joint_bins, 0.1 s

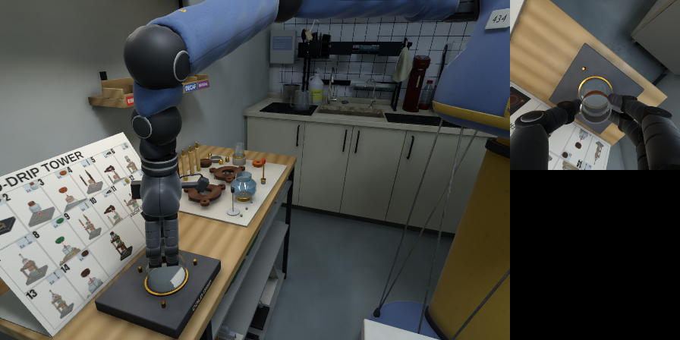R joints 89 2 -113 57 -71 5 55, 946 43 123, 7 -7 -99, -2 100 -7, 40, tips 0 -32 176, 15 31 178, -15 30 177. Torso joints 837. Base. Camera 873 518 492, -21 -89 -40, -97 23 1

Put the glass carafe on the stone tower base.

127 128 128 125 127 132 125 41 128 128 128 128 128 128 128 128 128 128 128 128 128
